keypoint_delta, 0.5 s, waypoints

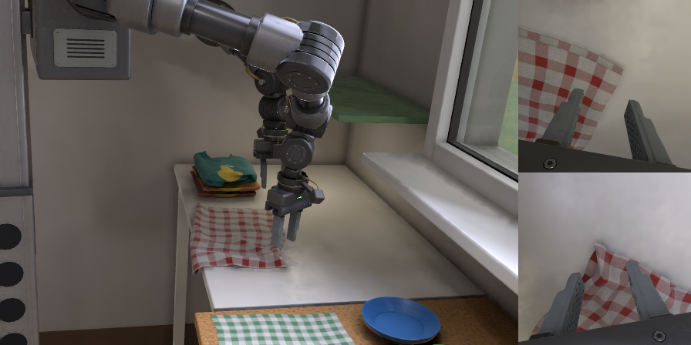R 102 572 1229, -4 100 -1, -66 -4 -75, 44. L 85 560 1549, 5 99 -16, 98 -2 19, 44. Base. Camera 1386, 3 32 95, 100 -8 0

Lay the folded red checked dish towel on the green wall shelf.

R507483557492498513524502492 L415492445475507534508493470 B500500500
